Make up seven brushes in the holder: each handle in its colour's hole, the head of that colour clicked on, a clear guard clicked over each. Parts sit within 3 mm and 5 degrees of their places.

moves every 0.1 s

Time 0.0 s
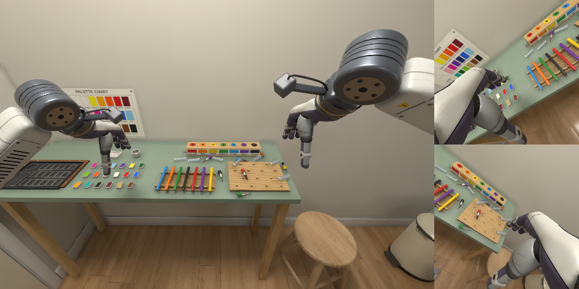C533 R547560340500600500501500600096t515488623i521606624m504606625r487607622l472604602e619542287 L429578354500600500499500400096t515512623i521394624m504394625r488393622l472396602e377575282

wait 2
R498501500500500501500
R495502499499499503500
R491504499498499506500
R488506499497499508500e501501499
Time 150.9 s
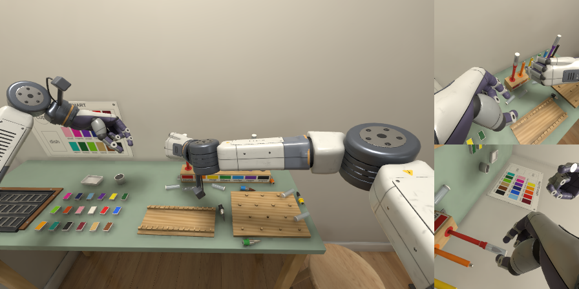C533 R473587378508545589400502508013t515527624i515567626m507544574r490540566l479539559e570549315 L432573362556578474468492406013t515473624i515434626m506457574r490460566l479461560e381581286

R525494470485486495500
R528497473485486496500
R529501475485487496500
R530505478485487495500
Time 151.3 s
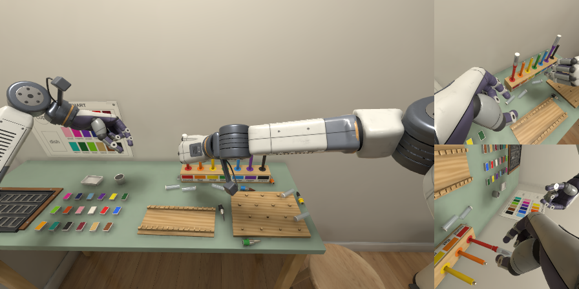C533 R484587366495562578401508487013t515527625i515567626m507544574r490540566l479539559e584534309 L432573362556578474468492406013t515473624i515434626m506457574r490460566l479461560e381581286

R529508482485488496500e521474483
R528511485486488496500e524497489
R528517486485487496500
R527523487485486496500
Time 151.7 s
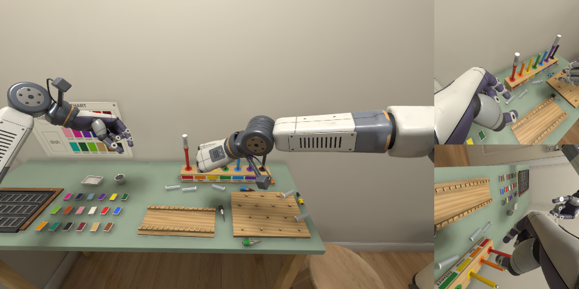C533 R495594359486577562406509468013t515527625i515567626m507544574r490540566l479539559e594532304 L432574362556578474468492406013t515473624i515434626m506457574r490460566l479461560e381581286

R524527490485487496500
R519531492485487495500
R515534495485486495500
R510536497485486496500e489530510
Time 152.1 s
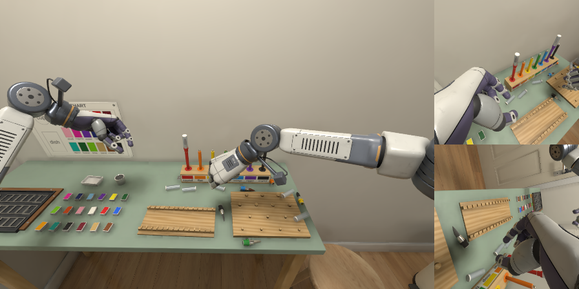C533 R503607355481589542414506449013t515527625i515567626m507544574r490540566l479539559e598548306 L432574362556578474468492406013t515473624i515434626m506457574r490460566l479461560e381581286

R507537499486487496500e482526512
R504537501486487495500e477526513
R502536501486487495500e472527513
R501530501488488496500e472521511
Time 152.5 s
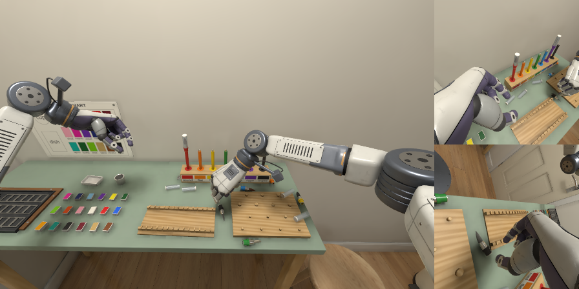C533 R504621354481596522424500435013t515527625i515567626m507544574r490540566l479539559e589559310 L432573362556579474468492406013t515473624i515434626m506457574r490460566l479461560e381581286

R500522502490490497500e472515510
R500511502494494498500
R500505500
hold
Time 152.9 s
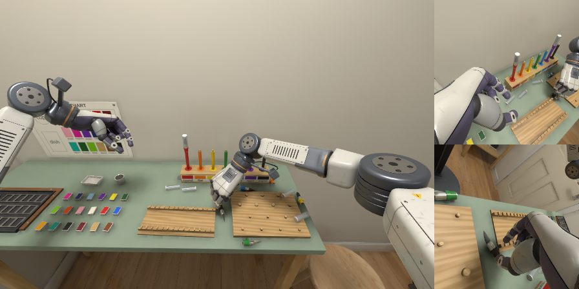C533 R504627354482598510431495428013t515527625i515567626m507544574r490540566l479539559e582563313 L432574362556578474468491406013t515473624i515434626m506457574r490460566l479461560e381581286

hold
hold
R499506501
R499511501
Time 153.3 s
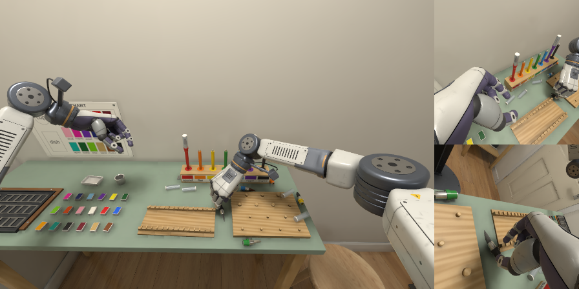C533 R504628354482598511431496428013t515527625i515567626m507544574r490540566l479539559e582564313 L432574362556578474468491406013t515473624i515434626m506457574r490460566l479461560e381581286

R499514500
R500513500501500500500
R500512500
R500510500t500506500i500493500
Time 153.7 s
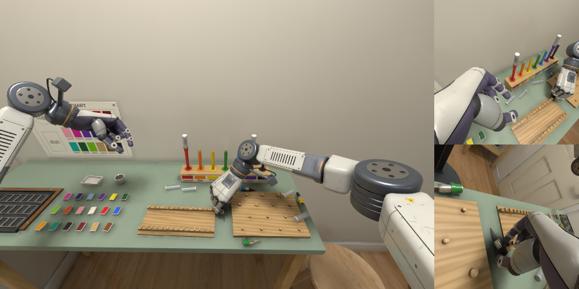C533 R504634354482598511431496428013t515527625i515567626m507544574r490540566l479539559e581567313 L432574362556578474468491406013t515473624i515434626m506457574r490460566l479461560e381581286

R500506500
R500503500t500506500i501492500
Rt500501499i500496499
Rt500505498i501493497
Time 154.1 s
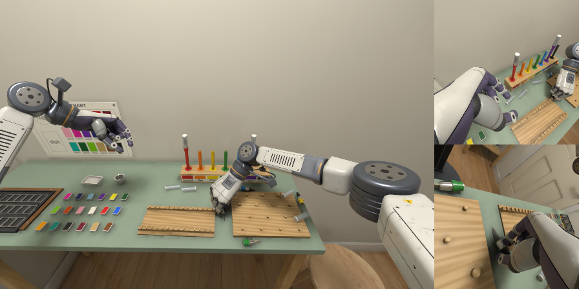C533 R504635354482598512431496428007t515530625i515561626m507544574r490540566l479539559e581568313 L432574362556578474468492406013t515473624i515434626m506457574r490460566l479461560e381581286

R500501500500499500500t501510497i502489496m500500497r500500497l500500498
Rt501514496i502488496
Rm500500497r500500497l501500497
R500499500m500500497r500500497
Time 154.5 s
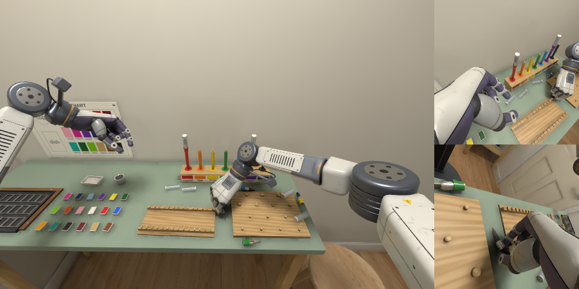C533 R504635354482598511432496427006t515531624i516560625m507544571r490540562l479539556e580568313 L432574362556578474468491406013t515473624i515434626m506457574r490460566l479461560e381581286

R500494500t502512497m500500497r500500497l501501498
R501487500m500500497r500500497l500500498
R506479501499497500500e502486501
R513474502498494499500m500500497r500501497l500500498
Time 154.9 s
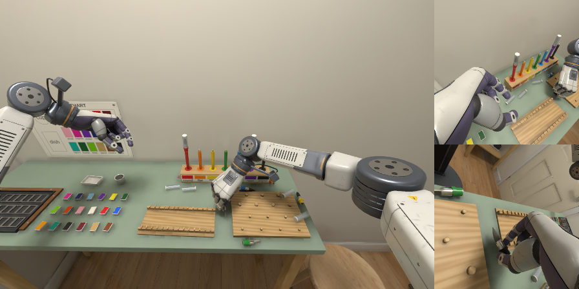C533 R506629354482598510434496425006t515531624i516560625m507544567r490540559l479539554e581565313 L432573362556578474468492406013t515473624i515434626m506457574r490460566l479461560e381581286

R527477503498493499500
R539485503497492499500m500500497l500501498
R547496504497492499500e514496495
R544505504497492498500m500501498r499501499l500501499
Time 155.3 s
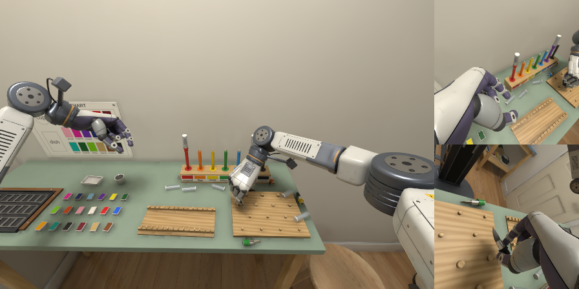C533 R522624356483598505442494419006t515531624i516560625m507544564r490541557l479540552e586562312 L432574362556578474468491406013t515473624i515434626m506457574r490460566l479461560e381581286

R531515503497493498500
R515521501497493499500
R505519501498495499500r500501499l500501499
R501512501
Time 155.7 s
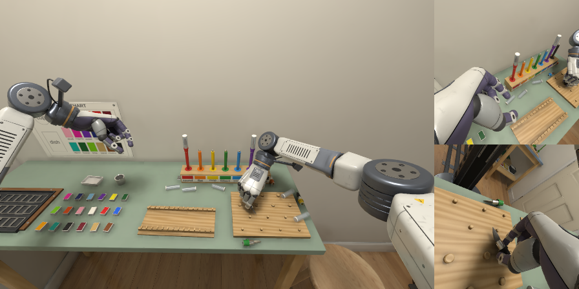C533 R528631356484599500449492414006t515531624i516560625m507545563r490542556l478542551e584566312 L432574362556578474468491406013t515473624i515434626m506457574r490460566l479461560e381581285

hold
R500501499
hold
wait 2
Rt501506498i501494498
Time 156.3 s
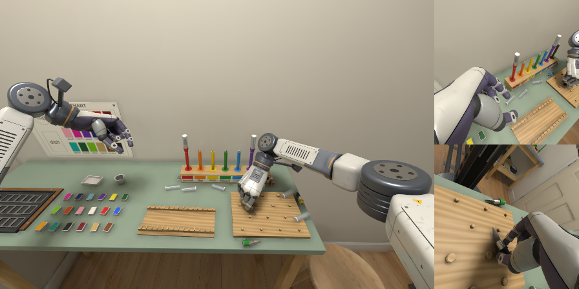C533 R528632356484599500449492414006t515531624i516560625m507545563r490542556l478542551e584567312 L432574362556578474468491406013t515473624i515434626m506457574r490460566l479461560e381581285

Rt501500500i500499500
Rt500498500i500502500
Rt500496500i500504500
Rt500496500i500504500
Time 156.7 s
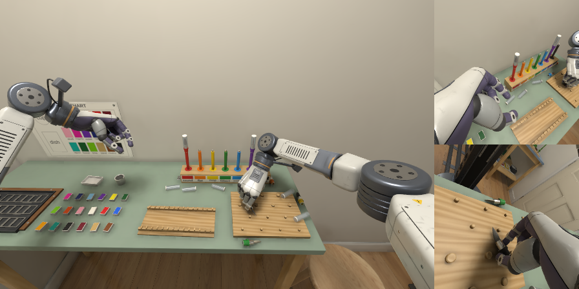C533 R528632356484599500449492414010t516529624i516562625m507545563r490542556l478542551e584567312 L432574362556578474468491406013t515473624i515434626m506457574r490460566l479461560e381581286

Rt500498500i500504500m500500501r500500501l500500501
Rm500498504r500500503l500498504
Rm500498507r500499504l500499503
R500497500501501501500t499501500i499500500m499499507r500498507l501498505
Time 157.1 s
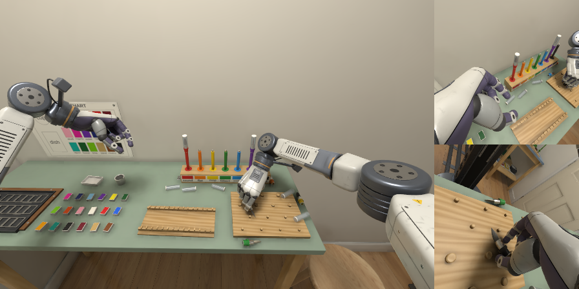C533 R528632356484599500449492414013t515527624i516566626m507543567r490542559l478540554e584567312 L432574362556578474468491406013t515473624i515434626m506457574r490460566l479461560e381581286

R500492499503503502500m499500505r500500504l500500503
R501488498506506504500t500501500m499501503r500500503l500500503
R502487497508510506500m500500502r500500502l500500502
R502488495509512507500m500500502r500500502e537491483
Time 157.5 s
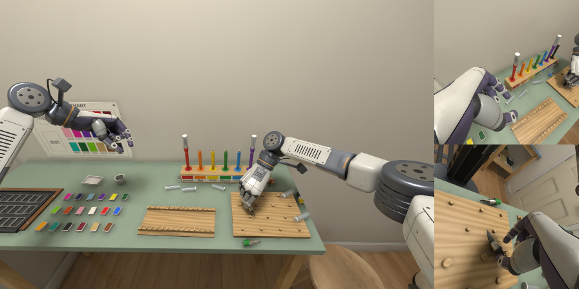C533 R528628356479597509442495418012t515528624i515567626m506543572r490541564l478540558e593565309 L432574362556578474468492406013t515473624i515434626m506457574r490460566l479461560e381581285

R502488495510512507500m500500502r500500502
R502488494510512508500l501500501
R501488494510511508500r500499501
R502489493510512508500
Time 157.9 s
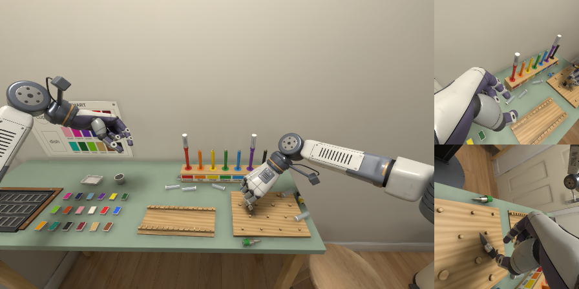C533 R529622354473592527429500429012t515528624i515567626m506543574r490541566l479540559e607561300 L432573362556578474468492406013t515473624i515434626m506457574r490460566l479461560e381581286

R502490492510512508500l500499501
R501496491510512508500
R500505493510512507500
R500512496510511507500
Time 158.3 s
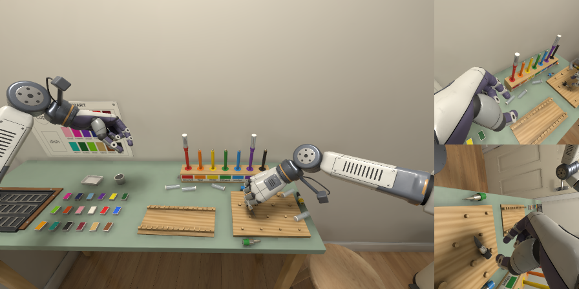C533 R529620352470584545418501443012t515528624i515566626m506543574r490540566l478539560e618563291 L432573362556578474468492406013t515473624i515434626m506457574r490460566l479461560e381581286

R500514498509509506500
R500511499506506505500e508505490
hold
hold
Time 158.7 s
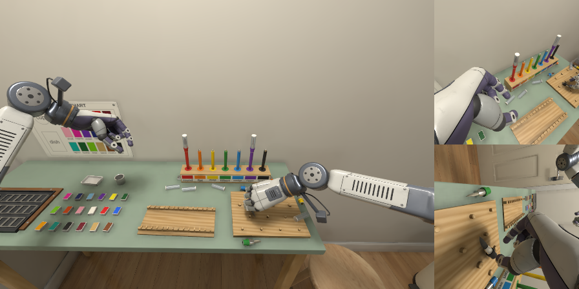C533 R529624351469577555413500451012t515528624i515566626m506543574r490540566l478539560e621565286 L432573362556578474468491406013t515473624i515434626m506457574r490460566l479461560e381581286

hold
hold
R500507500501502500500
R501514500503503501500
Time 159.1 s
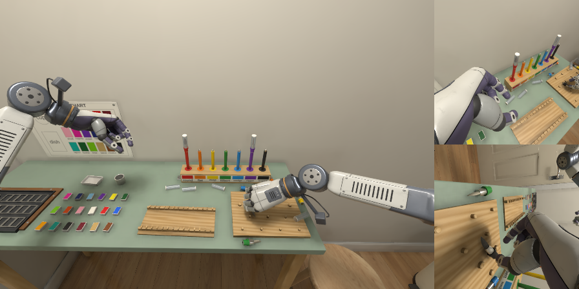C533 R529626352470577556412500452012t515528624i515566626m506543574r490540566l478539560e622566286 L432574362556578474468491406013t515473624i515434626m506457574r490460566l479461560e381581286

R501518500504503502500
R500517501504503502500
R499514501503502502500
R499510501502502501500t500505500i501494500
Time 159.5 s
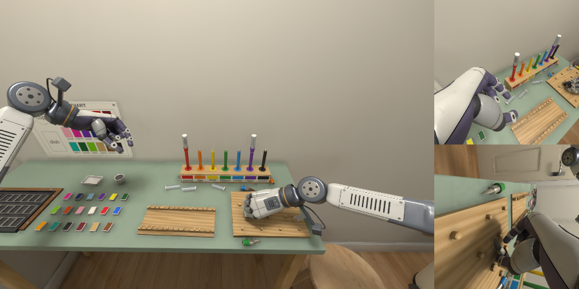C533 R529632352469573561411500455012t515528624i515566626m506543574r490540566l478539560e622570285 L432573362556578474468491406013t515473624i515434626m506457574r490460566l479461560e381581286

R500506501
R500503500t500505500i500494500
Rt500505500i501492500
Rt500505500i501492499
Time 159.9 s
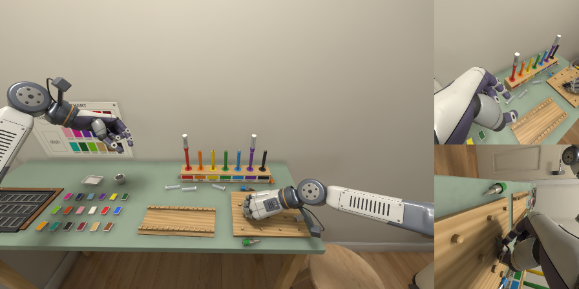C533 R528633352470572562410500456003t515534625i515562627m506543574r490540566l478539560e622571285 L432573362556578474468492406013t515473624i515434626m506457574r490460566l479461560e381581286

Rt500505500i501490499
Rt500501500
Rt501505498i502488496m500500499r500500499l501500499
R501503502500500499500t501511496i503483494m500500497r500500497l501500497
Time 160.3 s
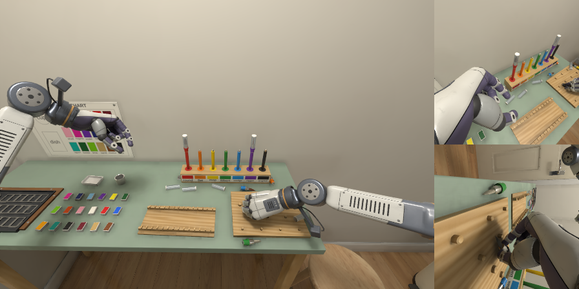C533 R528633352469572562410500456001t515536625i515560627m506543574r490540565l479539559e622571285 L432573362556578474468492406013t515473624i515434626m506457574r490460566l479461560e381581286

R502496501501498498500t502516494i504480492
R502488500502496496500m500500497r500500497l501500497
R501481498504492493500t501513495i502483494m500500497r500500497l501501497e501481503
R500480494506489491500t501508498i500489497m500500497r500500497
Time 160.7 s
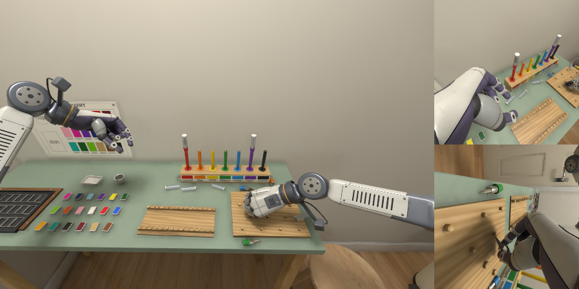C533 R529627351469572563414508449000t515536624i516559626m506543569r490540561l479539555e622567285 L432573362556578474468491406013t515473624i515434626m506457574r490460566l479461560e381581286

R500480493507487489500t501507498i500490497m500500497r500500497l500500498
R501481493507487488500m500500497l500500498
R501480494507487488500t502509498m500500497r500501498l500501498
R501480493507486488500m500501498
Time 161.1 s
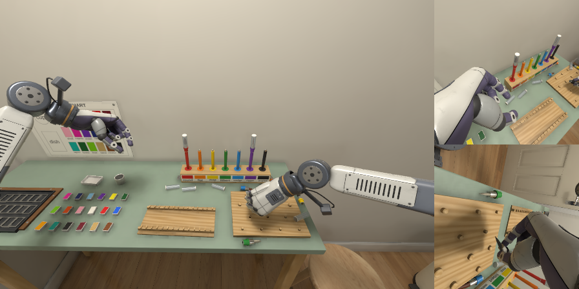C533 R529620349469570564426525437001t515535625i516558626m506544566r491540559l479540553e622560286 L432573362556578474468491406013t515473624i515434626m506457574r490460566l479461560e381581286

R501480493507486488500
R501480493507486488500i501491497r499502499l500501500
R502481494507487488500e497482503
R503480495507487488500e495481504
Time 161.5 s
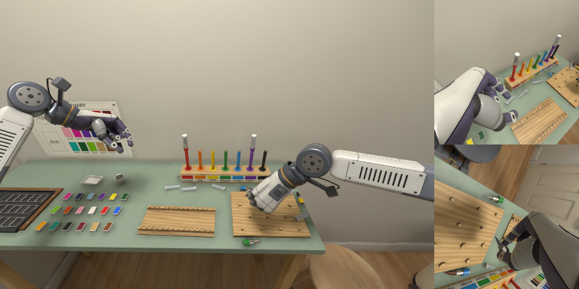C533 R530611346468569565448545427002t515535625i516558626m506545565r490542558l479541553e621554288 L432574362556578474468491406013t515473624i515434626m506457574r490460566l479461560e381581286

R503480496507487488500e496482503
R503479497507487487500e493483505
R504480499507487487500e494483504
R505480500507487487500e493483504
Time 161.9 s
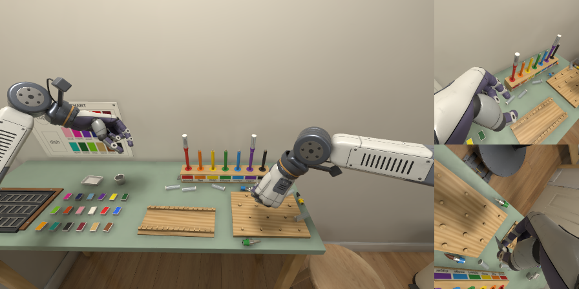C533 R531603345468568566472560425002t515535625i516558626m506545565r490542558l479541553e619547289 L432574362556578474468491406013t515473624i515434626m506457574r490460566l479461560e381581286

R506480502507487487500
R506481504506488487500
R506482507506488487500
R507483510506488486500
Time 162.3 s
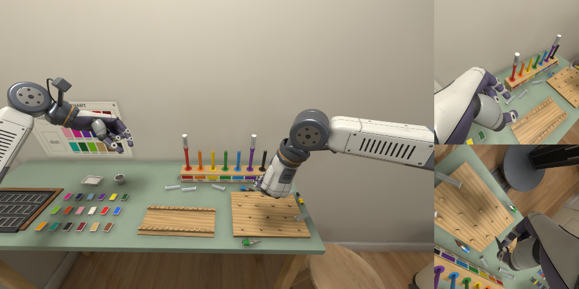C533 R534595347468567567497570429002t515535625i516558626m506545565r490542558l479541553e616540291 L432574362556578474468491406013t515473624i515434626m506457574r490460566l479461560e381581286

R508486513507488486500
R508487514507489486500
R508489515506489486500
R508490516506489486500e487486506
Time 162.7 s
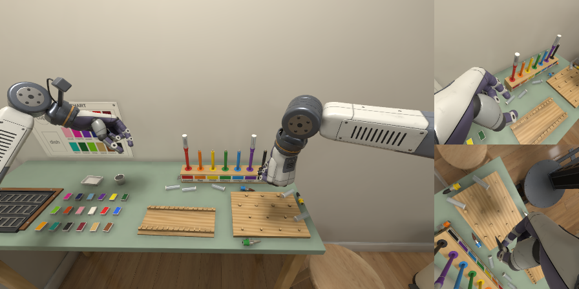C533 R538590353471567568523574437002t515535625i516558626m506545565r490542558l479541553e611535293 L432574362556578474468491406013t515473624i515434626m506457574r490460566l479461560e381581286

R507492518507489485500
R507494518507490485500
R507495518506490485500
R507496519506490485500
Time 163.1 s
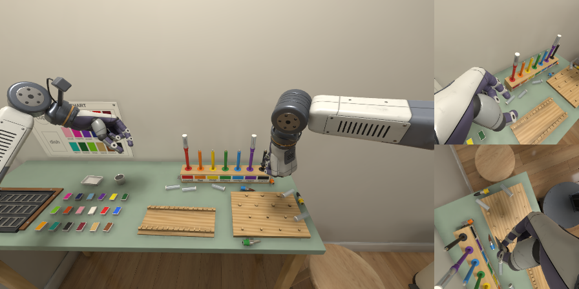C533 R541587361474567570548572449002t515535625i516558626m506545565r490542558l479541553e606531296 L432574362556578474468491406013t515473624i515434626m506457574r490460566l479461560e381581286

R506497520506490484500
R505499519506491484500
R505499519507491484500
R505500519507491484500
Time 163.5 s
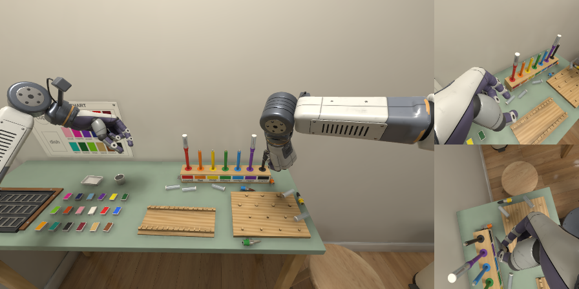C533 R543586369479565573569562464002t515535625i516558626m506545565r490542558l479541553e601529299 L432574362556578474468491406013t515473624i515434626m506457574r490460566l479461560e381581286

R505500520506491484500e485493506
R505501520506492483500e483493507
R504502520507493483500
R503504519507493483500t501511496
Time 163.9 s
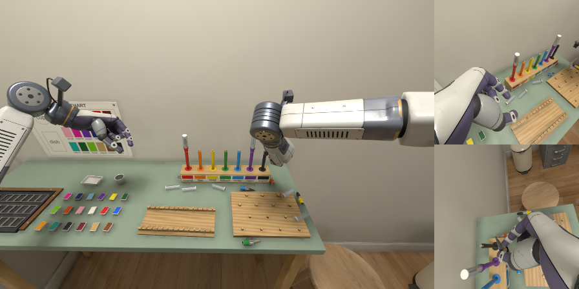C533 R545587377486563577586546478002t515535625i516558626m506545565r490542558l479541553e594526302 L432573362556578474468491406013t515473624i515434626m506457574r490460566l479461560e381581286

R503504519506493484500t501510497i501492498m500500499
R503504519506493484500
R503505520507493483500
R502507519507495483500i502490497
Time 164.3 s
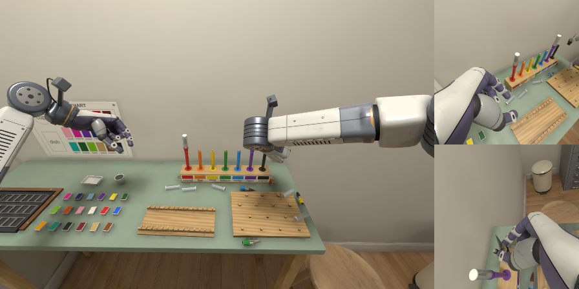C533 R546588385492559580595529489001t516536624i515559627m506545565r490542558l479541553e587527305 L432573362556578474468491406013t515473624i515434626m506457574r490460566l479461560e381581286

R502507519507495482500
R501507519507495483500t501511497i502488496l500500499
R501508517506496485500t500508497i501491497
R500507514505497488500t501509497i501490497
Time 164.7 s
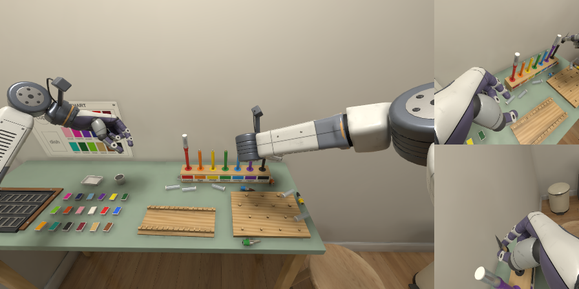C533 R547591393500552586600504498001t515535624i516559627m506545565r490542557l478541552e579530309 L432574362556578474468491406013t515473624i515434626m506457574r490460566l479461560e381581286

R500504508503498493500i501491497
R500501503l501500500
hold
hold
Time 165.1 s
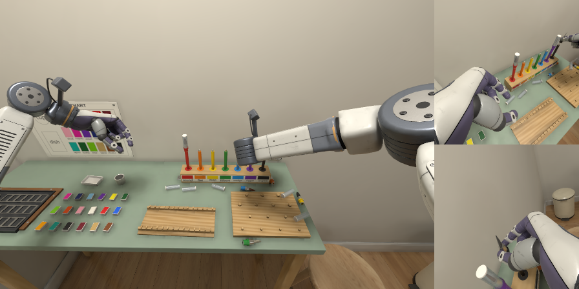C533 R547592395501550587600500499001t515535624i516559626m506545565r490542557l479541552e577531310 L432573362556578474468492406013t515473624i515434626m506457574r490460566l479461560e381581286

R500501501498500500500
R500501503495500499500
R500502503495500499500
R500503502496500499500
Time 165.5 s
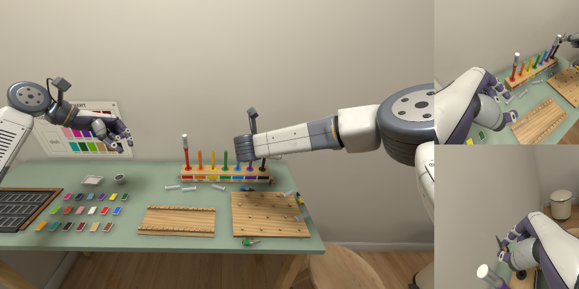C533 R547593395502554584600499499001t515535624i516559626m506545565r490542557l479541552e576531310 L432574362556578474468491406013t515473624i515434626m506457574r490460566l479461560e381581286

R500505501
R500505500
R500505500500500499500
R500505500500500497500
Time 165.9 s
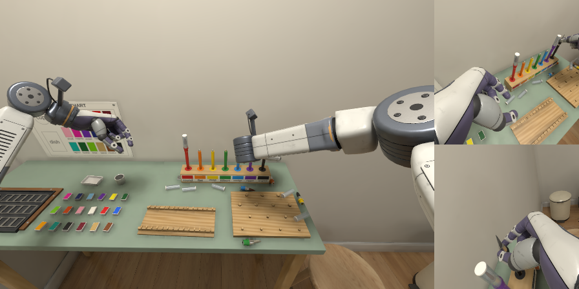C533 R547595396502555583600497499001t516535624i516559626m506545565r490542557l479541552e576532311 L432573362556578474468491406013t515473624i515434626m506457574r490460566l479461560e381581286

R499504499
R499503498500500498500i502490497
R500503499t500511497i502489497
Rt500512496i502487496m500500499r500500499
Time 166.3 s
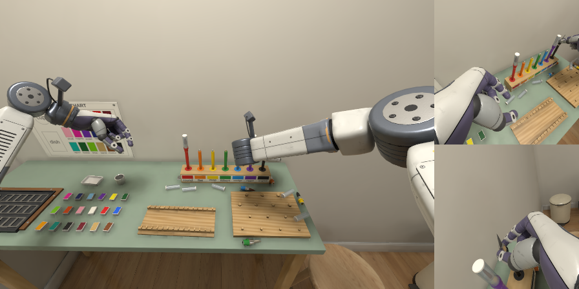C533 R547595395504555583600495499001t517536624i516559627m506545564r490542557l479541552e575532311 L432573362556578474468492406013t515473624i515434626m506457574r490460566l479461560e381581286

Rt500514495i502485495l500500499
Rt499515495i502484494m500500499r500501499
Rt500516494i503482493r500501499
R500501500497500500500t499517494i503481493m500500499e495493499
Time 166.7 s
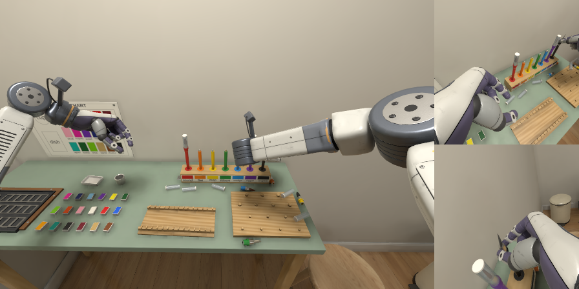C533 R547595395504555583600495499000t517536624i516558626m506545563r490543556l478541551e575532311 L432573362556578474468492406013t515473624i515434626m506457574r490460566l479461560e381581286

R499499500493500500500e481477496
R499498500492500499500e473471494
R499500500495501498500t500515495i503483494
R499505500498501496500t500510497i502487496
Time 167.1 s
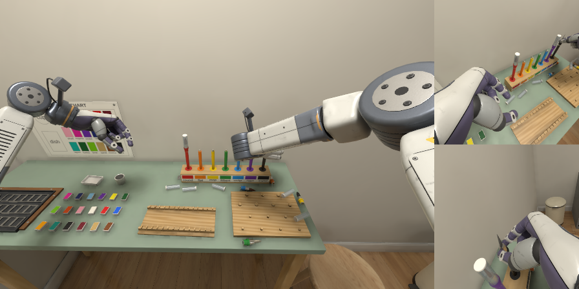C533 R547595395506561579600492499001t516536624i516559626m506545563r490543556l478541551e568524310 L432573362556578474468492406013t515473624i515434626m506457574r490460566l479461560e382581286

R499510500499500494500t500508498i502490497
R499511500499500495500t499510497i502488497
R499509500499500497500t498512496i502487496
Rt498514495i502485495
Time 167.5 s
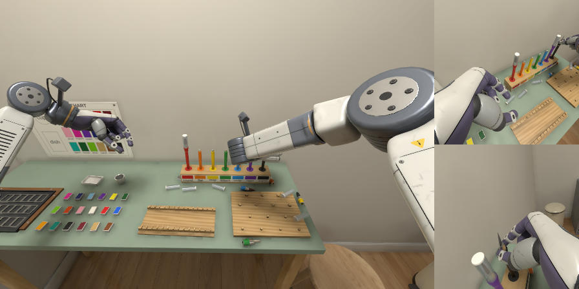C533 R547596395509561579599486499001t517536624i516559627m506545563r490543556l478541551e564526311 L432573362556578474468492406013t515473624i515434626m506457574r490460566l479461560e382581286

Rt498515495i502483494
Rt498516494i503481493
Rt498517494
hold
R500507501e497501501
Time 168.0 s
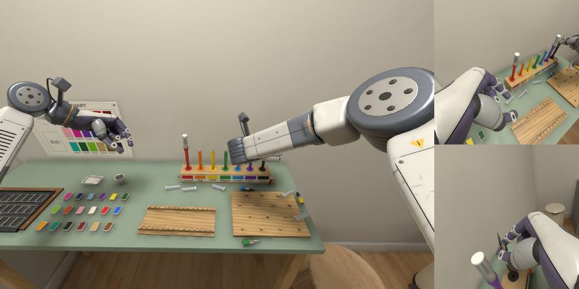C533 R547597395509561579599486499000t518536624i517559627m506545563r490543556l478541551e564526311 L432573362556578474468492406013t515473624i515434626m506457574r490460566l479461560e381581286

R501510501498500500500e489497500
R501512501496500500500e483494499
Re487497499
R500511501497500500500
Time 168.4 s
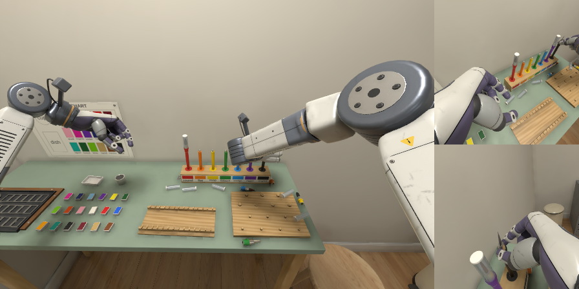C533 R547598395510562577599486499000t518537624i518559627m506545563r490543556l478541551e560523311 L432573362556578474468492406013t515473624i515434626m506457574r490460566l479461560e382581286

hold
hold
hold
hold
Rt496516494i502480492
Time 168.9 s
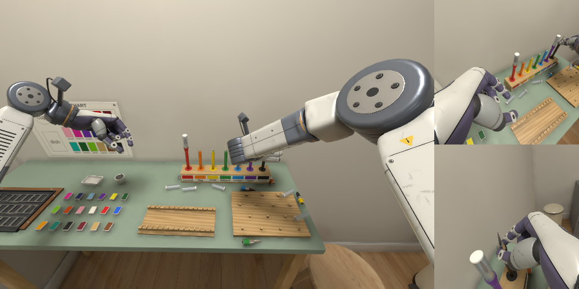C533 R547598395510563577599486499000t519537624i518559627m506545563r490543556l478541551e559523310 L432573362556578474468492406013t515473624i515434626m506457574r490460566l479461560e382581286

R501506501498500502500
R502502501498500506500
R502500501499499506500t497508497i499489496
R502500501500499504500t501500500i499500500
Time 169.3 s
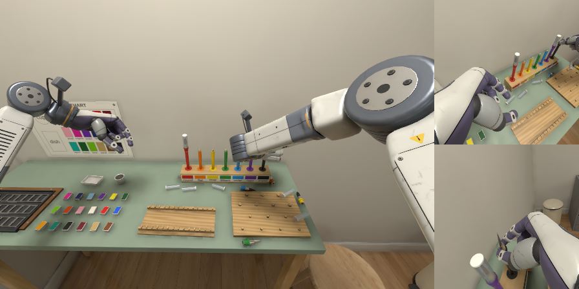C533 R547597395506564577600491499001t517536624i518559627m506545563r490543556l478541551e562522309 L432573362556578474468492406013t515473624i515434626m506457574r490460566l479461560e381581286

Rt501498500i500503500
Rt501497500i500504500
Rt499490500i499510499m500499503r500499502l500499501
Rt498490500i498510499m500499506r500500504l501497503
